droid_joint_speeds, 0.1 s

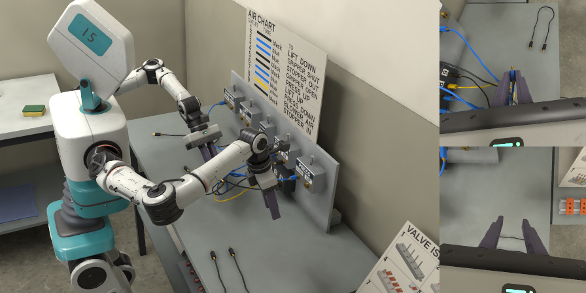R joints 135 74 -120 96 -84 89 27, 479 -465 1078, 27 -4 -96, -14 -99 0, 45. L joints 100 14 -95 101 -91 48 15, 433 -159 1020, 16 -61 -78, -97 -26 0, 15. Torso joints 365. Base. Camera -124 -1472 2010, 34 78 -52, 92 -39 1

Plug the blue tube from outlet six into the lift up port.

[0.00, -0.01, 0.00, 0.00, 0.00, 0.00, 0.00, 0.64, 0.19, 0.53, -0.11, 0.50, -0.51, 0.14, 1.10, 1.00, 0.000, 0.000, 0.000, 0.00]
